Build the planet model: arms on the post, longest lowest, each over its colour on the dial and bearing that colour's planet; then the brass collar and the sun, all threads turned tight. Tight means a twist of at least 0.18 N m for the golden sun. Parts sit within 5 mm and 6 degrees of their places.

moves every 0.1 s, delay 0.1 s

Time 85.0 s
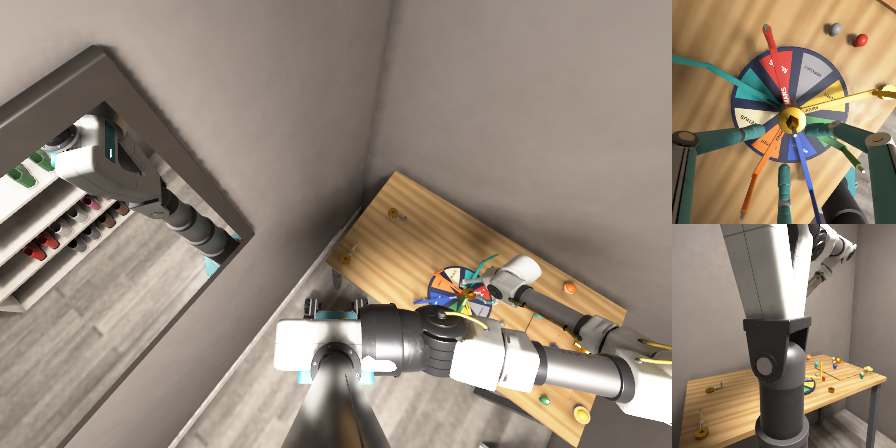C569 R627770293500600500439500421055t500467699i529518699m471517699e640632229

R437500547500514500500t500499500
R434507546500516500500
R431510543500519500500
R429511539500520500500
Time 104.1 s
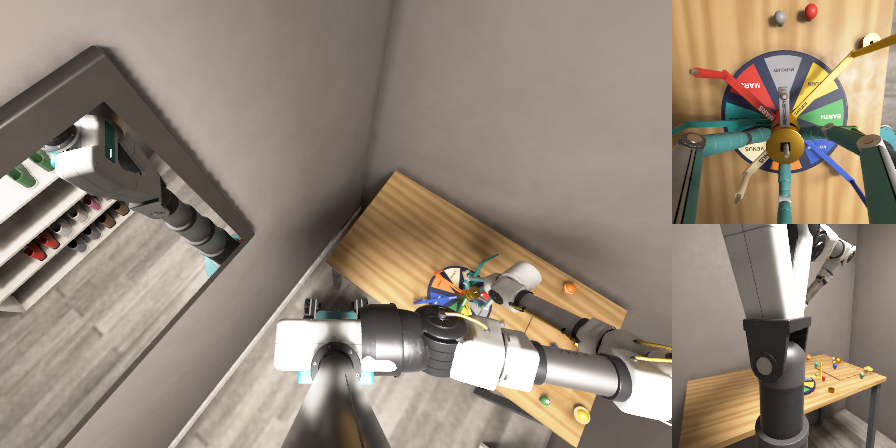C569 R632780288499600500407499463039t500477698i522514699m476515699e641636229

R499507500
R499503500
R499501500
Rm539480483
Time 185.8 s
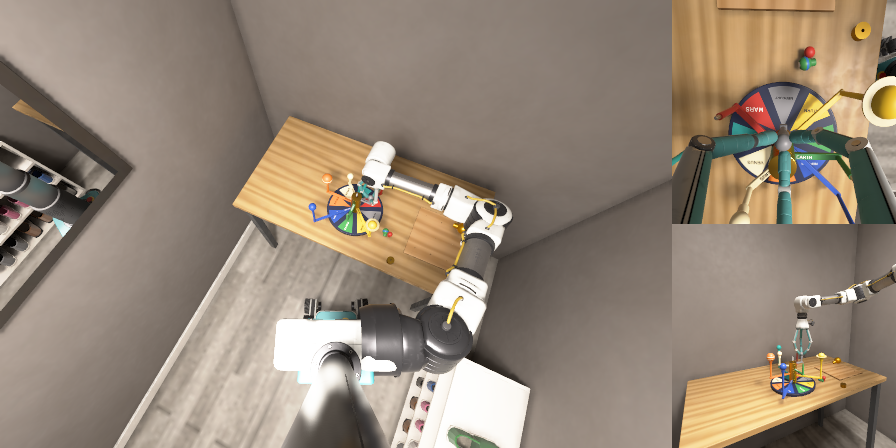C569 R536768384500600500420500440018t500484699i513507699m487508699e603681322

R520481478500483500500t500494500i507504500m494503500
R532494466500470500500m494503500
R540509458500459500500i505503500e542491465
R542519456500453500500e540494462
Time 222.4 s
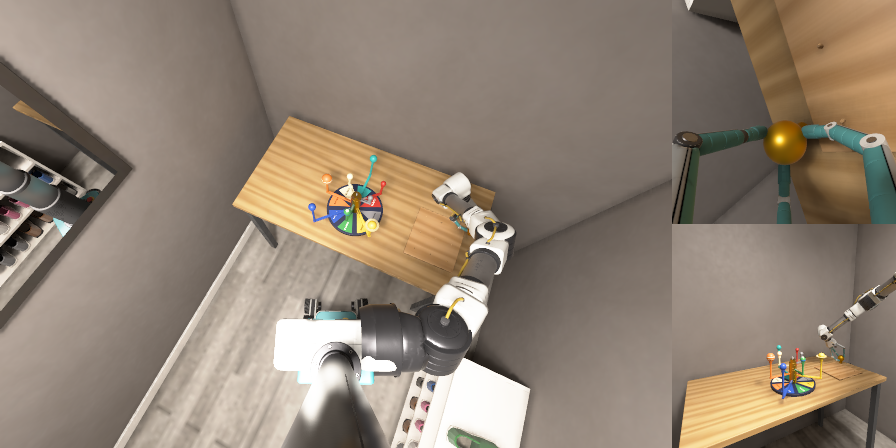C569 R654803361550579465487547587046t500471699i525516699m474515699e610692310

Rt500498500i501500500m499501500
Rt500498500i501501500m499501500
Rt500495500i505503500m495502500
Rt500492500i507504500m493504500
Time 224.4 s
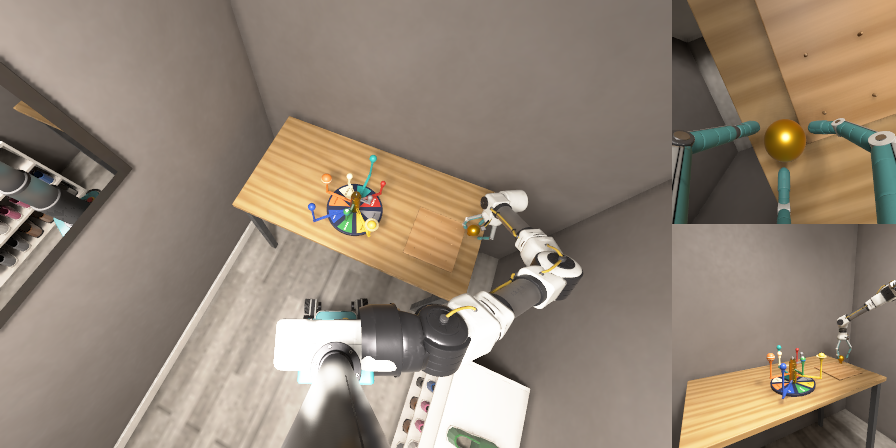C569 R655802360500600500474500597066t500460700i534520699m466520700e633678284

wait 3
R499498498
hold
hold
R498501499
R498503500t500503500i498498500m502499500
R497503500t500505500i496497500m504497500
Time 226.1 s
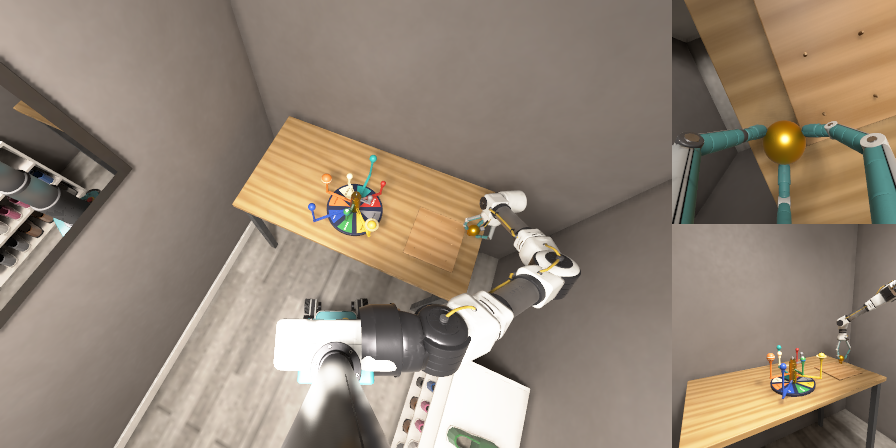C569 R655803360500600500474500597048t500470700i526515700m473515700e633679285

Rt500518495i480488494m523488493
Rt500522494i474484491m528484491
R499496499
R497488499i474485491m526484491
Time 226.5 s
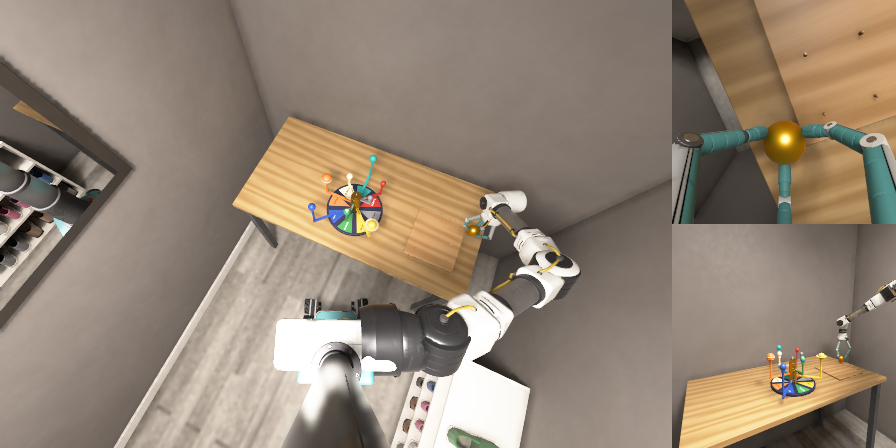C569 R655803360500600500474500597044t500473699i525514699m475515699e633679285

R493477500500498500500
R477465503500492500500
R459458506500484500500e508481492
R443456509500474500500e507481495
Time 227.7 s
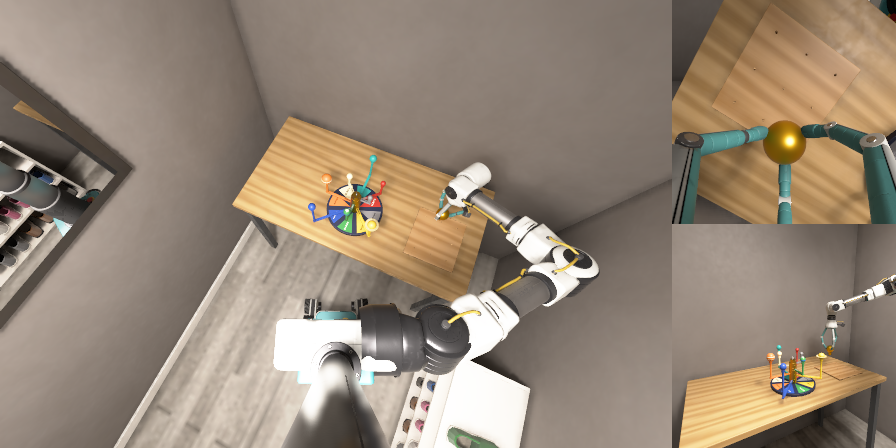C569 R607772369500600500402500522044t500473699i525515699m475515699e634670286

R444477509500449501500
R445477509500449500500
R445478509500450500500
R446478509500450500500
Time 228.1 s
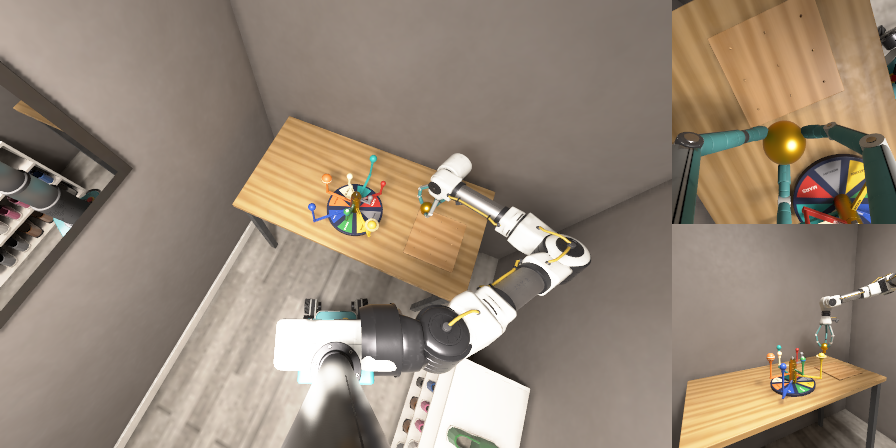C569 R591766372500600500404500471044t500472699i525515699m475515699e632669292

R446478509500449500500
R445478509500449500500
R444478509500449500500e479495531
R443478509500449500500e477493532
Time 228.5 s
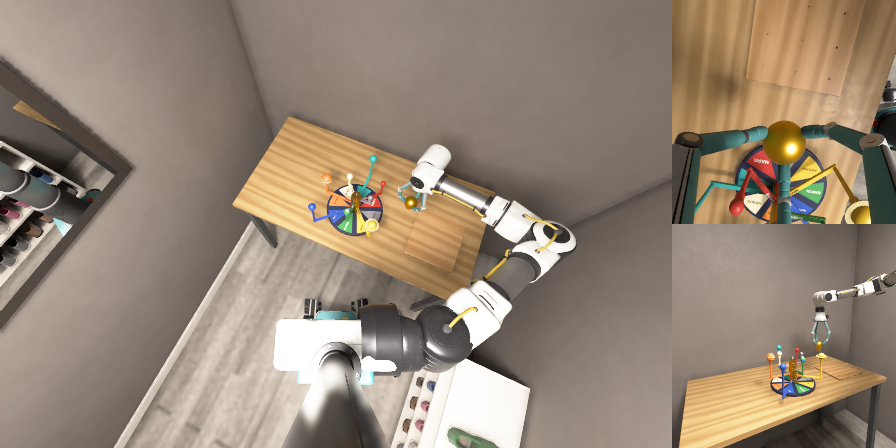C569 R573759376500600500436500423044t500472699i525515699m475515699e627669301

R441478509500449500500
R438478510500450501500
R435479511500450501500
R431481512500450500500
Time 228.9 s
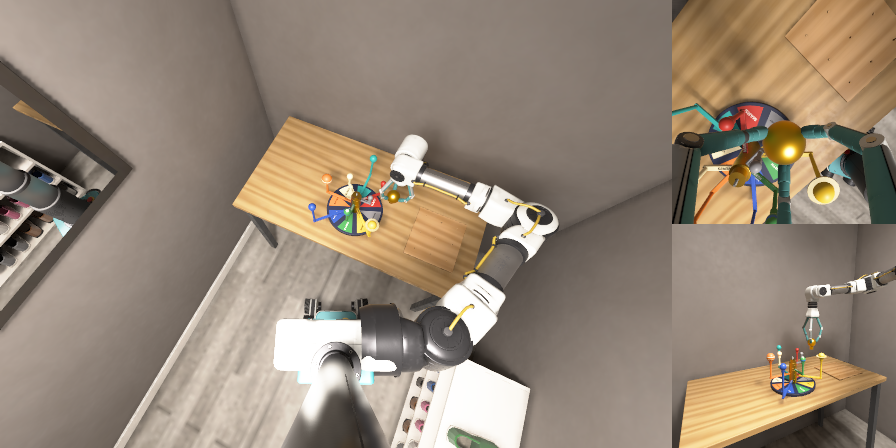C569 R554752379500600500489500401044t500472699i525515699m475515699e618667312

R426484513500451500500
R425492513500456500500e450498538
R428502512501463500500e448501535
R445514508501475500500
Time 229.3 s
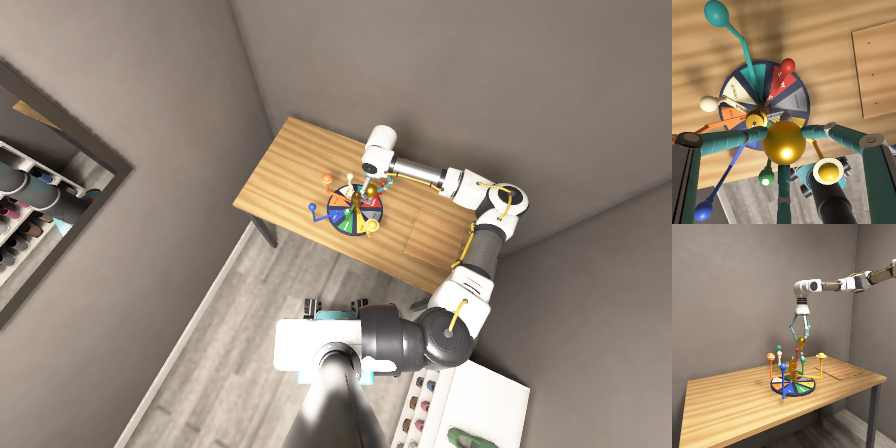C569 R531749384500600499542499409044t500472699i525515699m475515699e604666325

R465521504501486501500
R484518501500494501500
hold
hold
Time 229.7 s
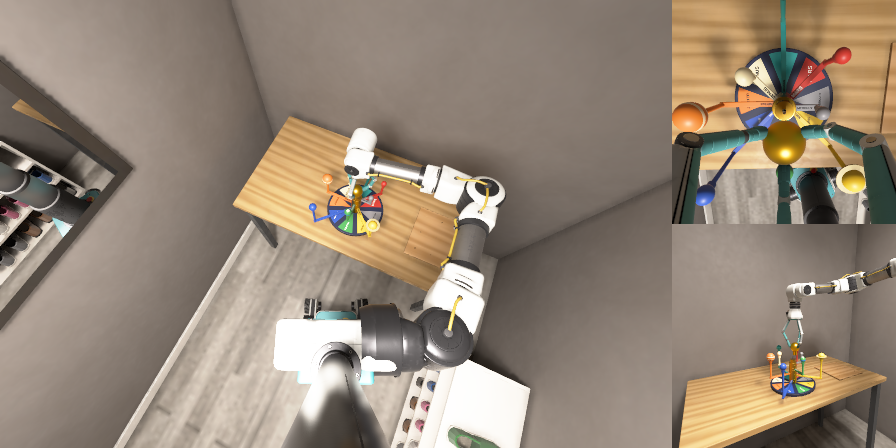C569 R520755386500600500557500418044t500472699i525515699m475515699e593669331

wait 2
R499499498
Ri475484491m526485491
R499499499501499500500
R500500502500494500500
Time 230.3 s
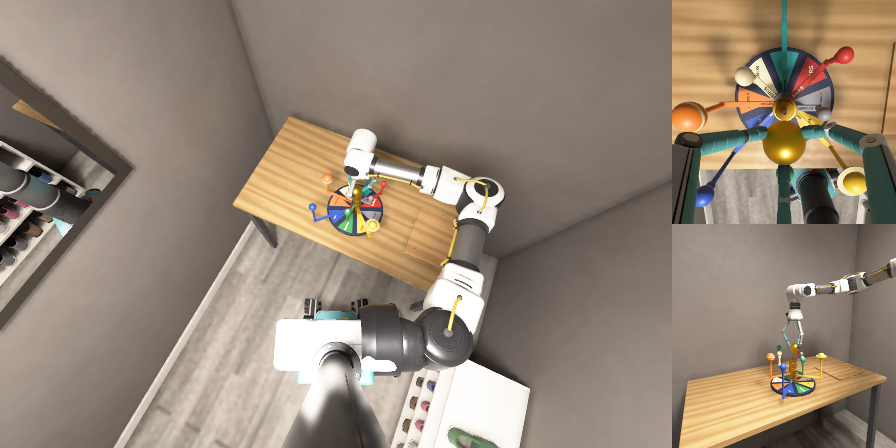C569 R520755386499600500557500418044t500472699i525514699m475515699e593669331

R502500504500489499500
R503500506500484499500
R503500508500482500500t500519495i473485490m526484491
R503501508500481500500
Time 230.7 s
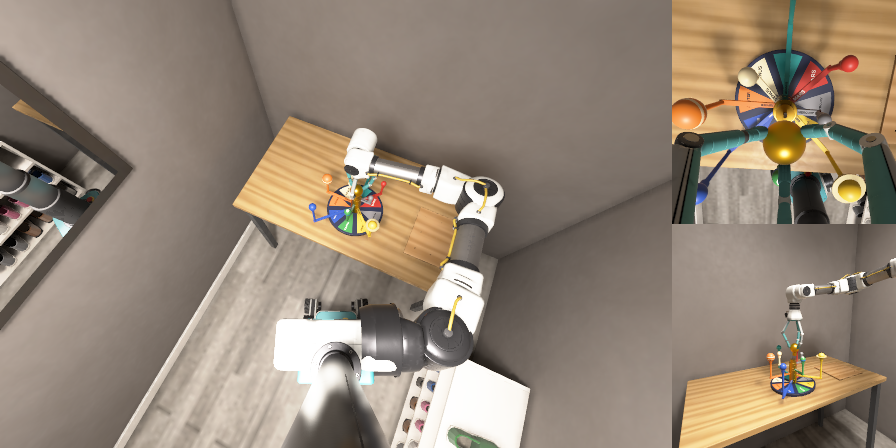C569 R521755387500600500565500424044t500472699i525514699m475515699e593669332

R504501508500481500500
R503503507501484500500
R502504504501488500500
R500503502
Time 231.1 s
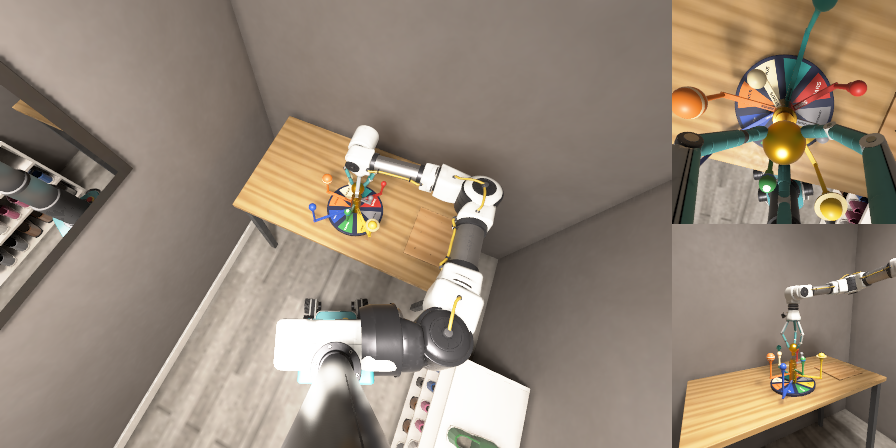C569 R522756390500600500579500439044t500472699i525514699m475515699e592669332

hold
hold
hold
hold
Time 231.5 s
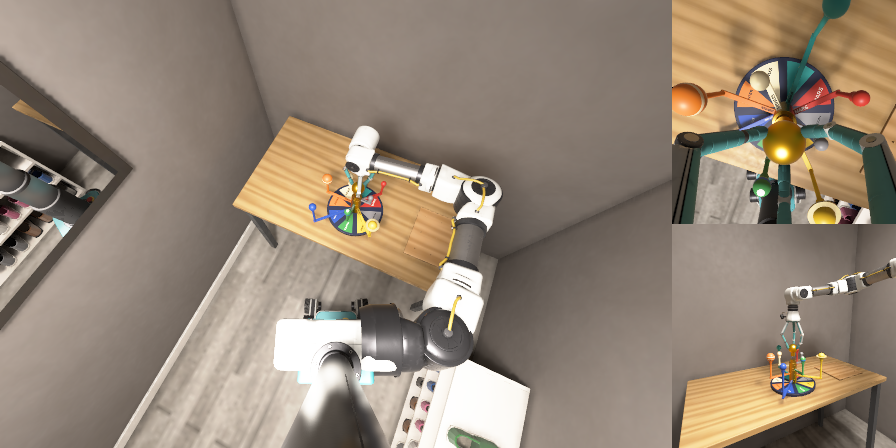C569 R522757391500600500583500444044t500472699i525514699m475515699e592669332

hold
R499499499
R499501499
R500503499
R499504499
R499505499
R499505499
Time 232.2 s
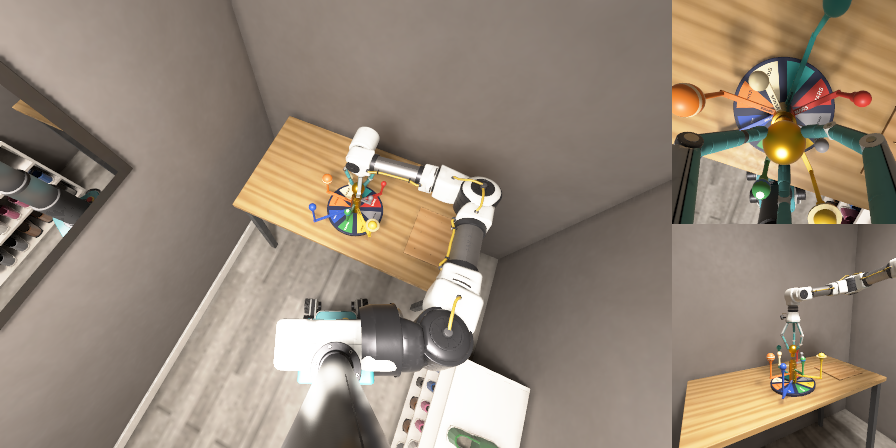C569 R522759391500600500583500444044t500472699i525514699m475515699e592670332

R499505498
R499505499
R499505499
R499504499
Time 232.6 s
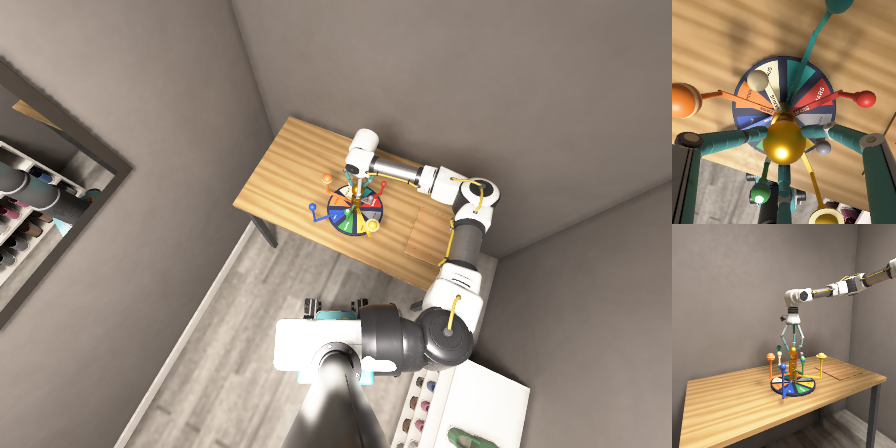C569 R522761391500600500583500444044t500472699i525514699m475515699e591671332

hold
hold
R499501499500522500500
R499501499500544500500e500504499
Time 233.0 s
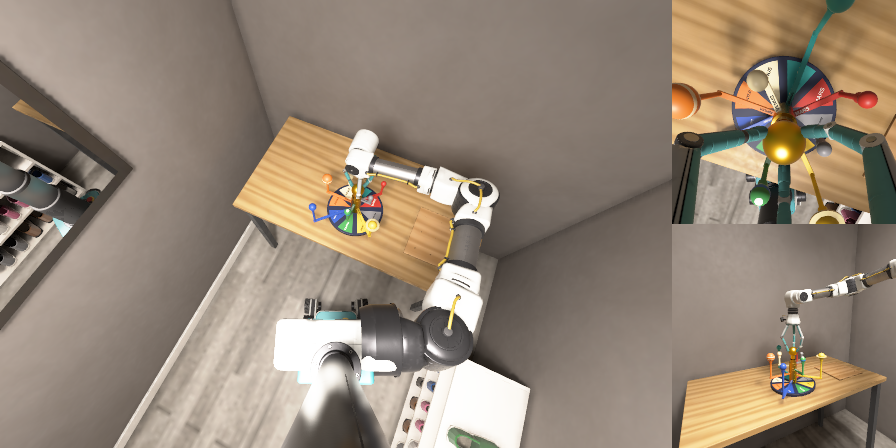C569 R522762391500600500580500440044t500472699i525514699m475515699e591672332

R499501499500560500500
R499501499500566500500
R499501499500569500500
R499501499500570500500i473486490m525483491e500509498
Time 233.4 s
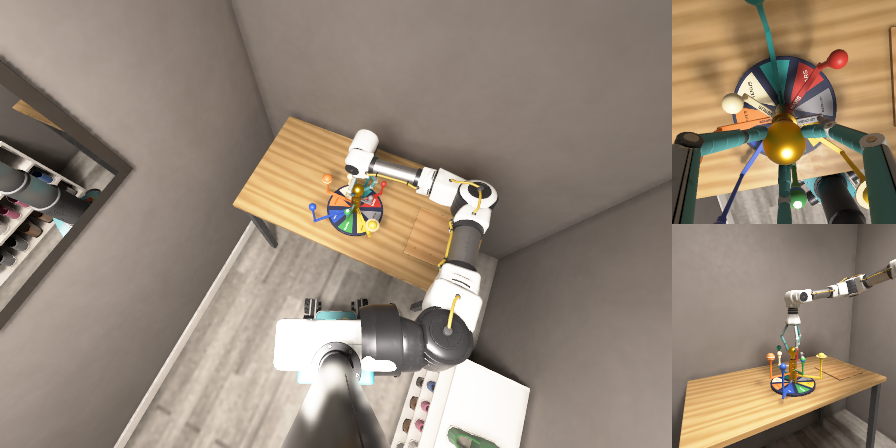C569 R522762391500600500532500405044t500472699i525514699m475515699e591673332

R499501499500570500500
R499501499500570500500
R499501499500570500500
R499501499500570500500e501508497
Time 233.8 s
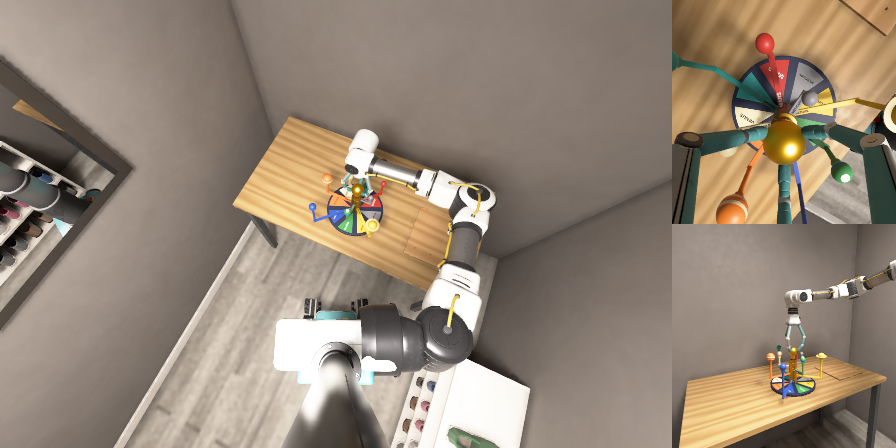C569 R522762391500600500455500411044t500472699i525515699m475515699e591676331

R499501499500569500500
R499501499500569500500
R498501499500569500500
R498501499500570500500
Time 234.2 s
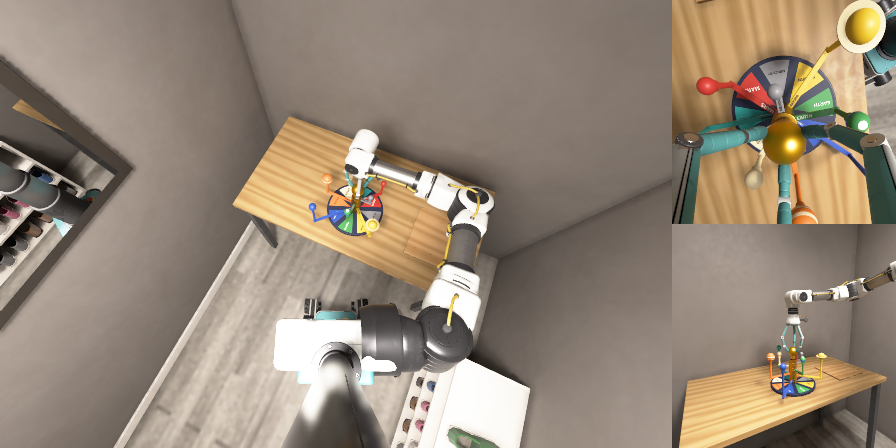C569 R522762391500600500402500478044t500472699i525515699m475515699e591680330

R499501500500570500500
R499501500500570500500e498511497
R499501500500570500500
R499501500500570500500
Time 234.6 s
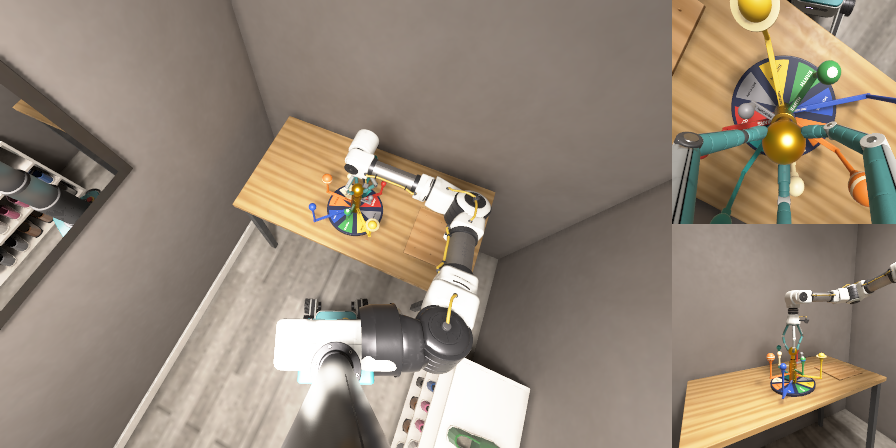C569 R522762391500600500411500545044t500472699i525514699m475514699e590683329

R499501500500570500500
R499501500500570500500
R499501500500570500500e497513496
R499501500500569500500
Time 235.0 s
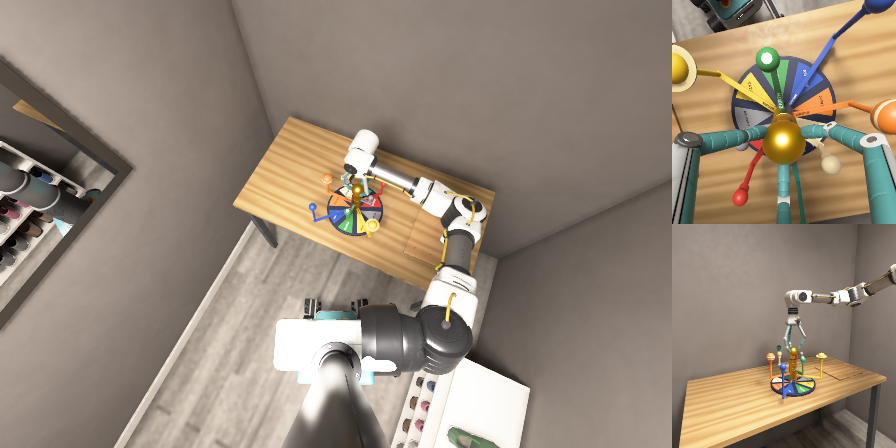C569 R522762391500600500479500598044t500472699i524514698m475514699e589688328

R500501499500569500500i475486491m526485491
R500501499500570500500
R500501499500570499500e496515495
R500501500500570499500
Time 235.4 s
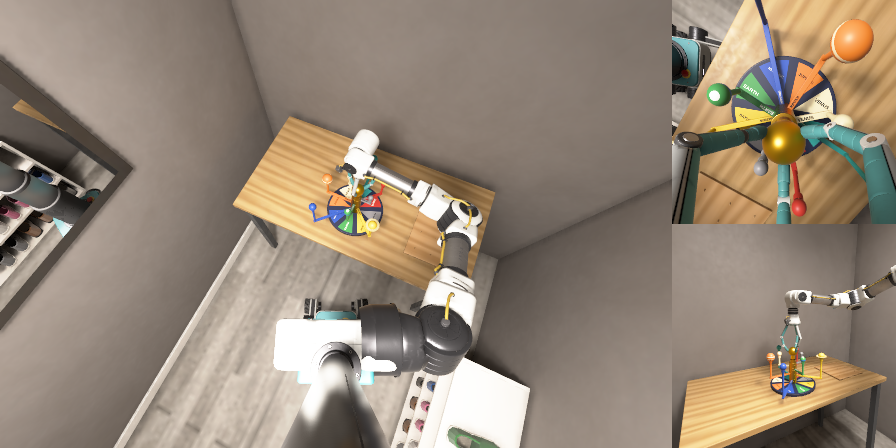C569 R522762391500600500554500584044t500472699i524514698m475514699e588693326

R499501499500570499500
R499501499500570500500e494516494
R500501499500570500500
R500501499500566500500
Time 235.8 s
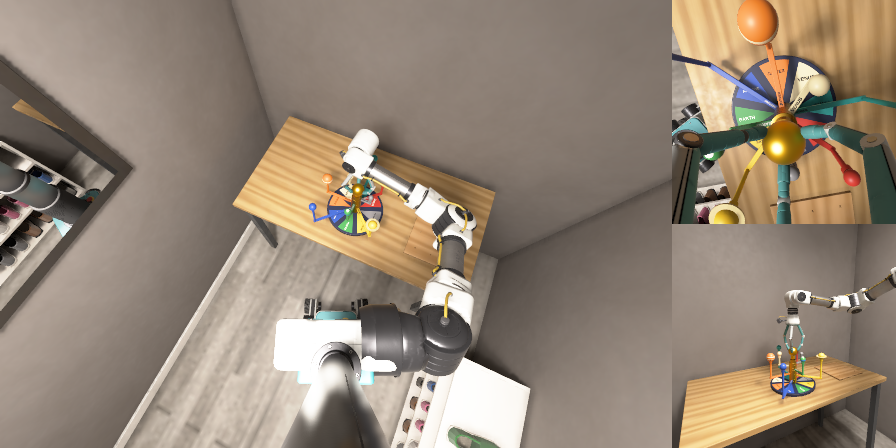C569 R522762391500600500598500521044t500472699i524514698m475515699e585697325

R500501499500548500500
hold
hold
R499501499500504499500
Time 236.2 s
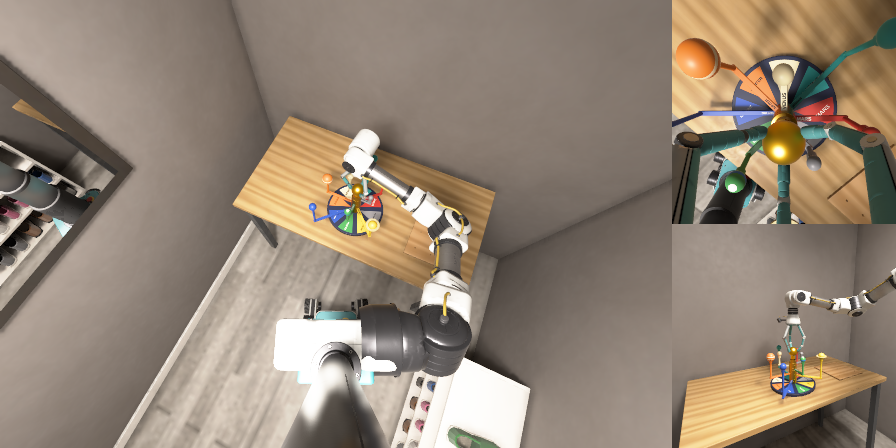C569 R523762391499600500598501481044t500472699i524514698m475514699e584701323

hold
Ri475484491
hold
R499499499500500500500
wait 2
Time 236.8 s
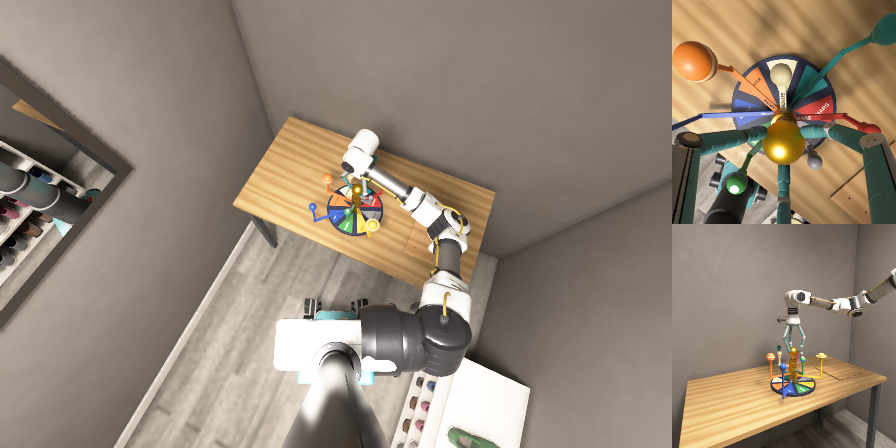C569 R522762391500600500598500479044t500472699i525514698m475515699e584701323

hold
R499499499
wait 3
R499500499500499500500t500514497i482490495m518489495
R499501499500497500500t500504499i495497499m505497499
R499500498500492500500t500499500i501500500m499500500
R499498498500485500500t500499500i501500500m499501500
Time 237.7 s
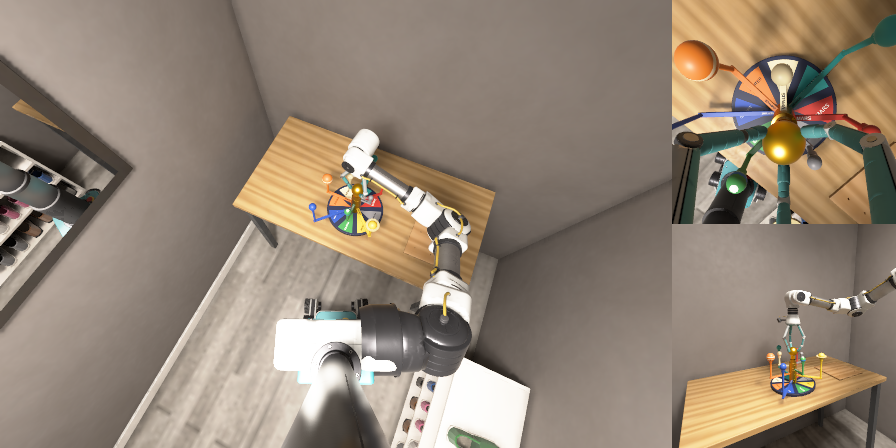C569 R522762391500600500598500483047t500471699i526515699m473515699e584701323

R499498497500468500500t500498500i501500500m499501500
R498498498500451500500t500498500i502500500m499501500
R498498498500438500500t500494500i505502500m496503500e509484505
R498498499500433500500i506503500m496503500
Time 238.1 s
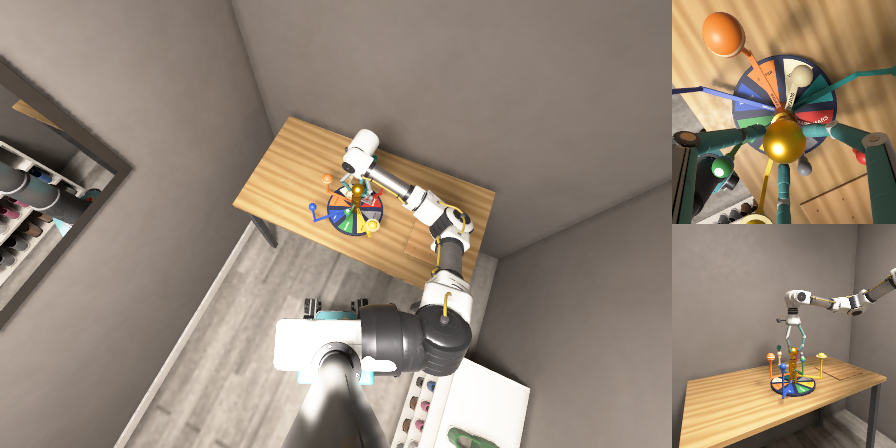C569 R522762390500600499598500520051t500468699i528516699m472516699e585699324

R499498499500431500500
R500499499500430500500i501502500m498501500e509482505
R499499498500430500500i500501501
R499498499500430501500t500499501
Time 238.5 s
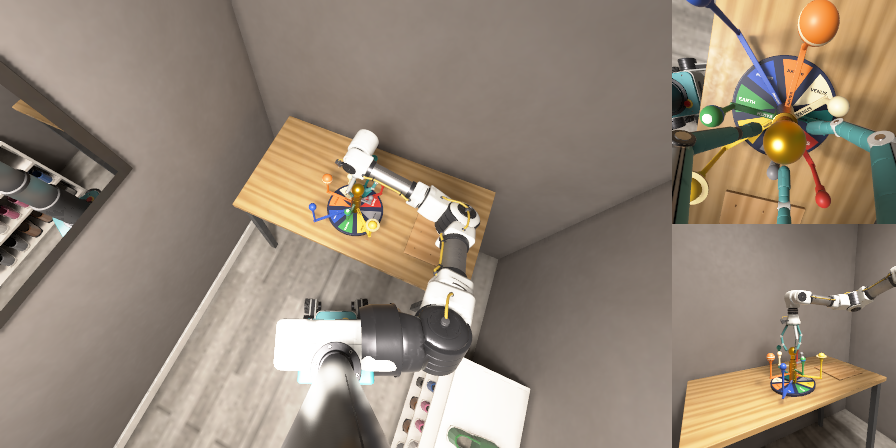C569 R522761391500600500547500589061t500464699i533519699m468519699e588692326

R499499499500431500500
R499499499500431500500
R499499499500430500500e505485504
R499498499500430500500
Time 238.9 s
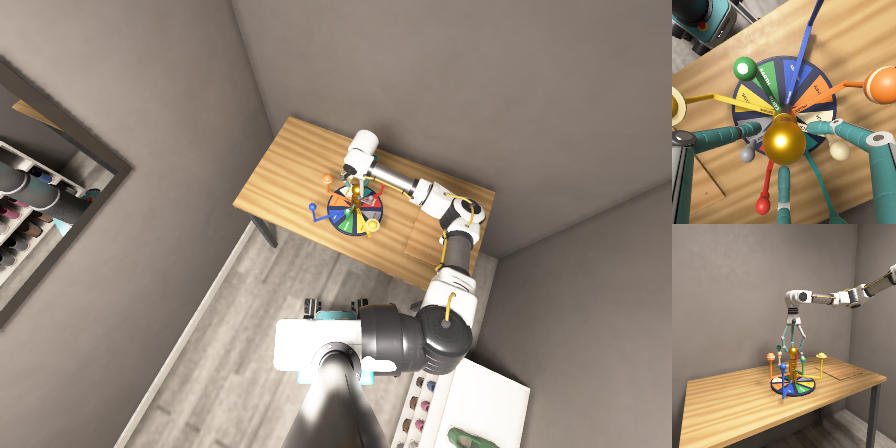C569 R522762391500600500470500595062t500462700i533519700m468519699e590688327

R499499499500430500500
R499499499500430500500
R499499499500430500500
R499498499500430500500e502486504
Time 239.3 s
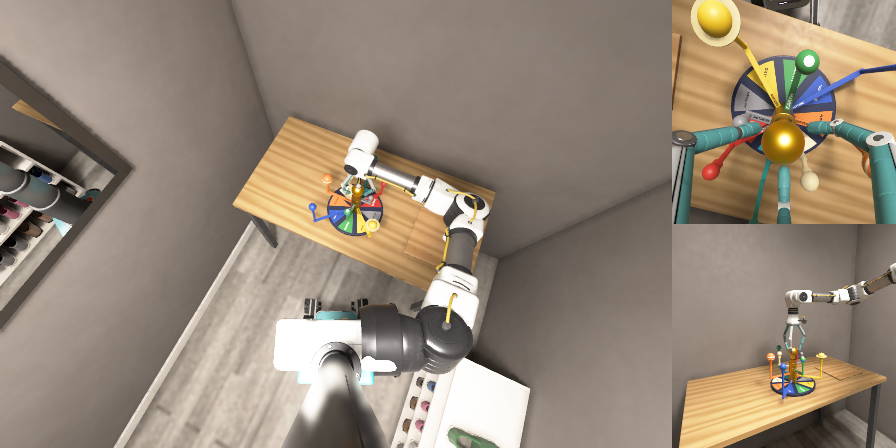C569 R522762391500600500415500553062t500462700i533519700m468519699e590684328

R499498499500430500500
R499499499500430499500
R499499499500430500500
R499499499500430500500
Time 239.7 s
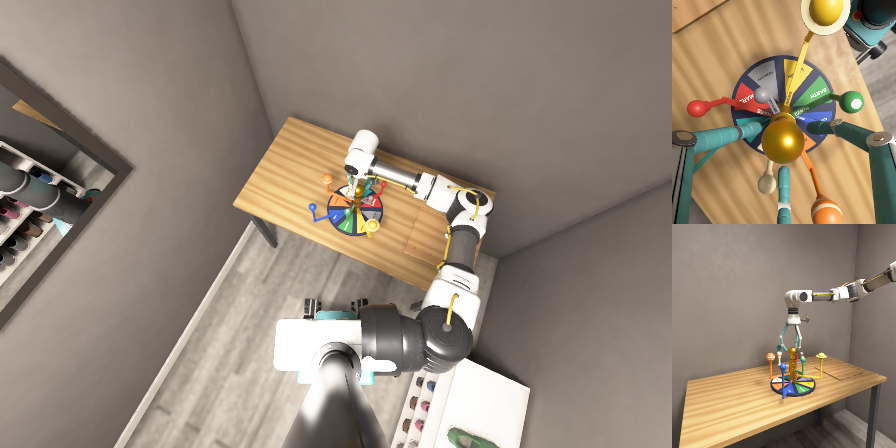C569 R522762391500600500403500476062t500462700i533519700m468519699e591680329

R500498499500431500500e502488503
R499499498500431500500
R499499499500430500500
R499499499500430500500
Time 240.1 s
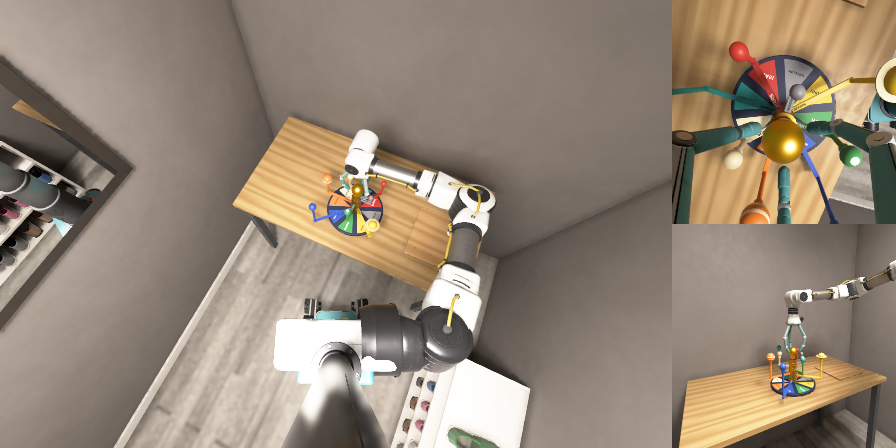C569 R522762391500600500448500414062t500462700i533519700m468519699e591677330

R499499499500430500500
R499498499500430500500e501489502
R499498499500430500500
R499499498500434500500
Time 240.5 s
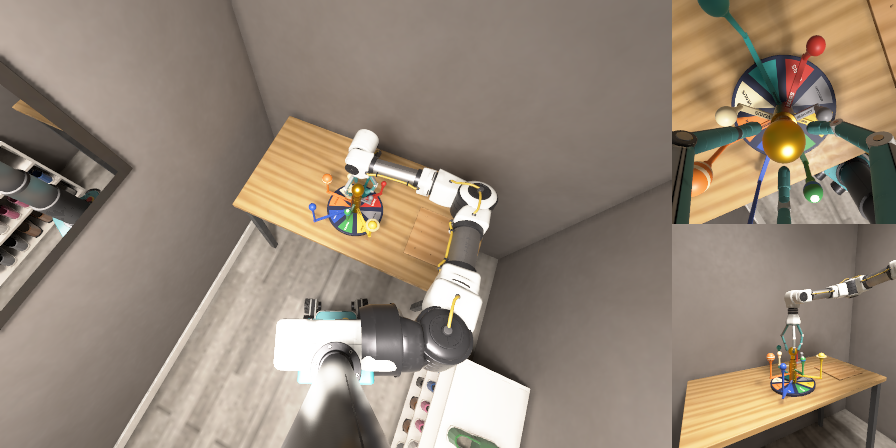C569 R522761391500600500526500403062t500462700i533519700m468519699e591674331

R498499499500452500500
hold
R499499499
Rt500503500i497498500m502499501
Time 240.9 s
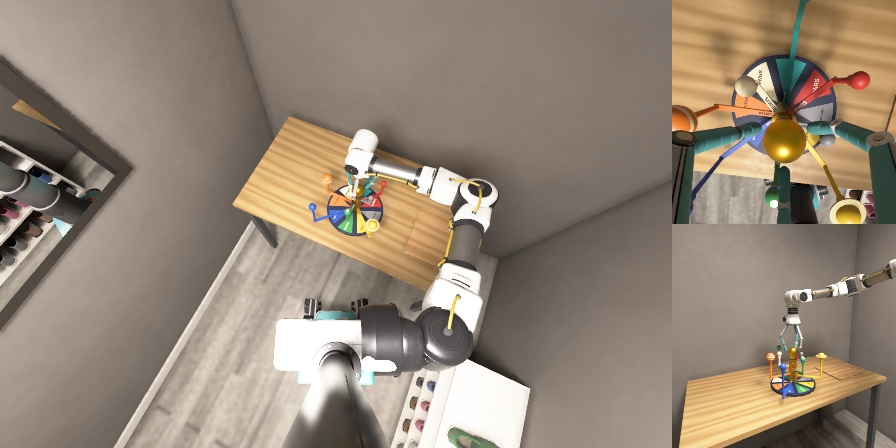C569 R522762390500600500570500428062t500462700i533519700m468519699e591672332

Rt500506500i495497500m504498501
Rm504497500
Rt500506500i495497500m505497500
Rt500506500i495497500m505497500
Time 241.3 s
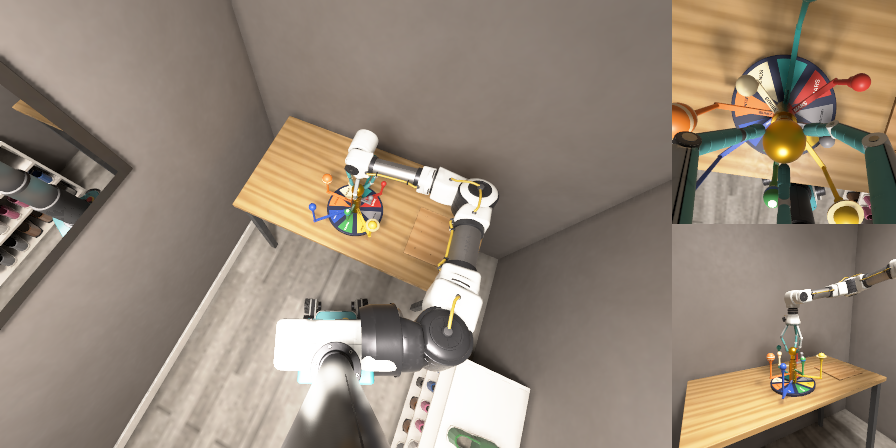C569 R522762390500600500570500429052t500468700i528516700m472516700e591672332

Rt500501500i499499500m505497500
Rt500502499i498499499m501499499
Rt500510497i488493497m510494497
Rt500518495i478487493m520489493
Rt500523493i472483490m527485490
R499498498500503500500
R499498498500523500500m526485491
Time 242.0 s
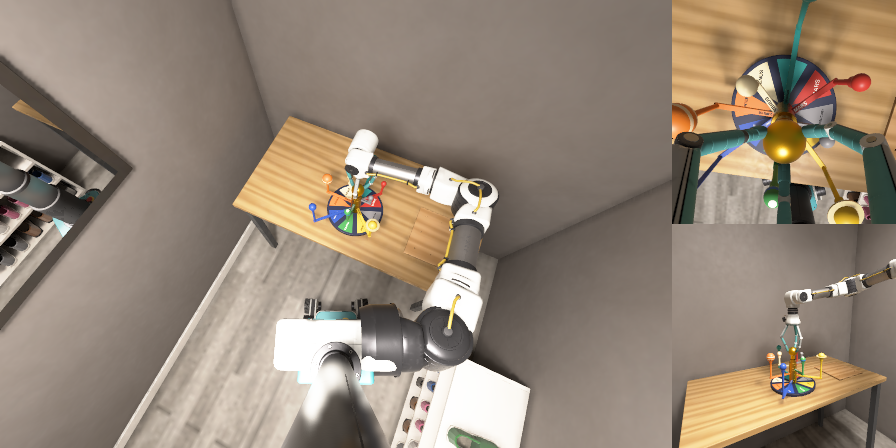C569 R522762390500600500570500428044t500472699i526515699m476514699e591672332

R499499498500545500500m525484491
R499499499501562500500e501506498
R499499498501570500500
R499499498500572500500
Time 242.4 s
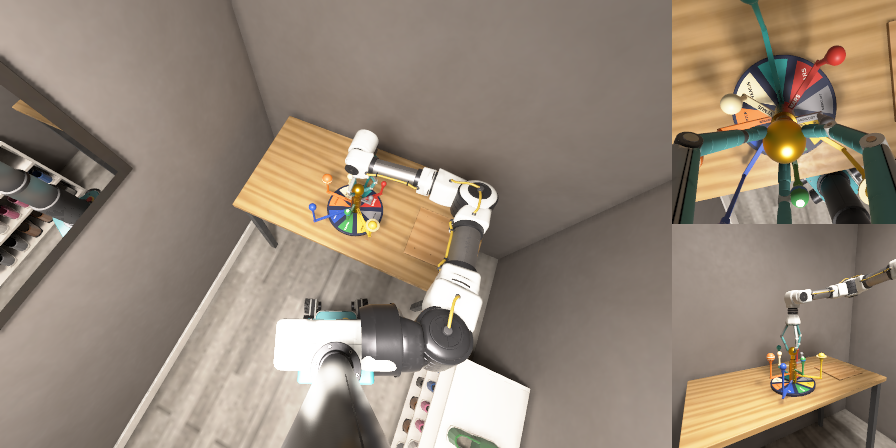C569 R522762390500600500518500402044t500472699i526515699m476514699e591674331

R499499498500573500500
R499499498500573500500e500509498
R499499498500574500500
R499499498500574500500
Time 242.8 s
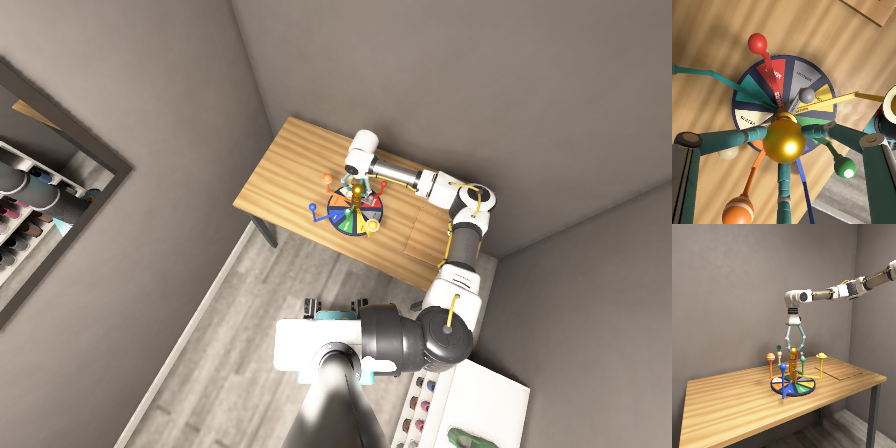C569 R522762391500600500439500421044t500472699i525515699m476514699e591677330

R499499498500573500500
R499499498500573500500
R499499498500573500500e498509498
R498499498500573500500
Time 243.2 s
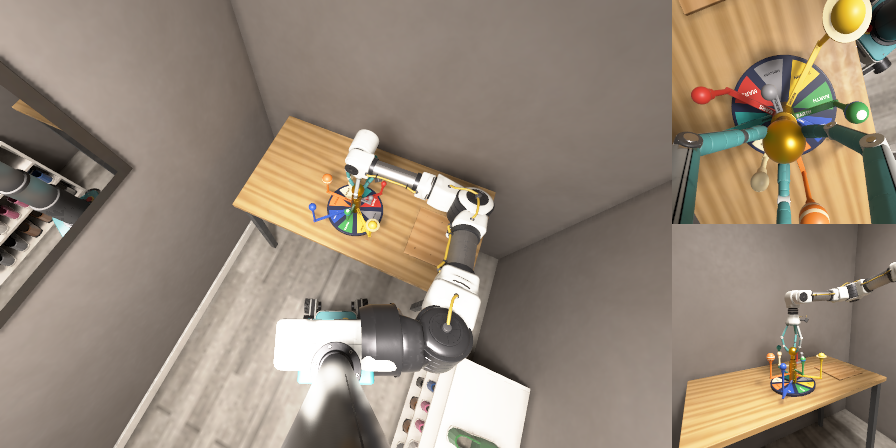C569 R522762391500600500402500481044t500472699i525515699m476514699e591680329

R498499498500574500500
R498499497500574500500
R498499498500573500500
R498499498500573500500e497512497
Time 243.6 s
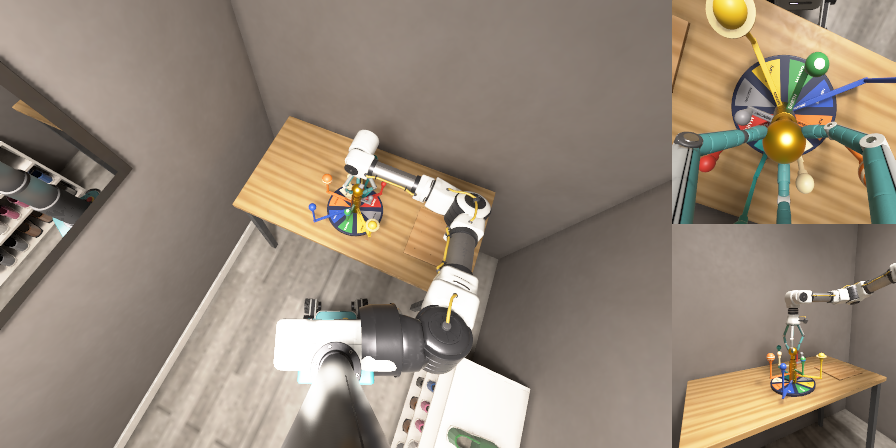C569 R522762391500600500427500569044t500472699i525515699m476514699e590685328

R498499498500573500500
R498499498500573500500
R498499498500573500500
R498499498500574500500
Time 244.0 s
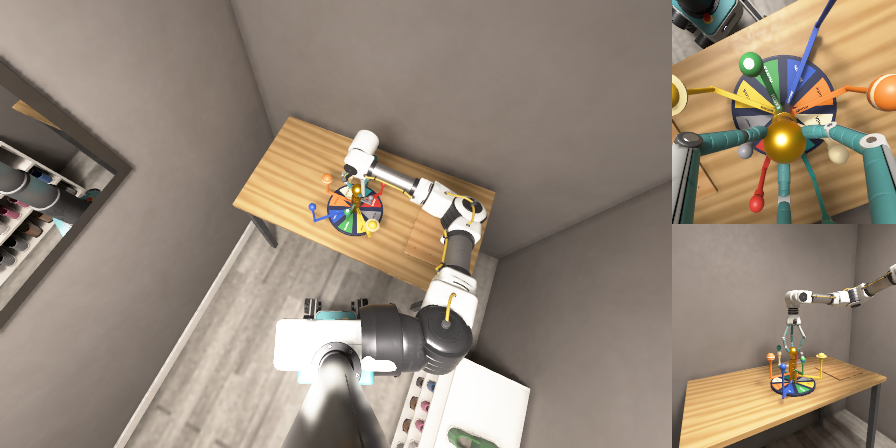C569 R522762391500600500491500600044t500472699i525515699m476514699e589688327

R498499499500574500500e494514496
R498499499500574500500
R498499499500573500500
R498499499500573500500
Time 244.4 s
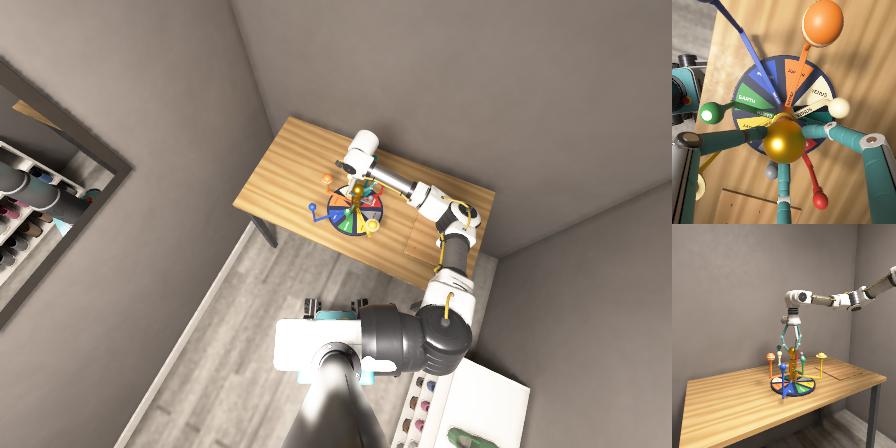C569 R522762391500600500568500573044t500472699i525515699m476514699e588693326

R498499499500573500500t500521495i474482491e492517494
R498499499500573500500
R499499499500570500500
R499499499500550500500
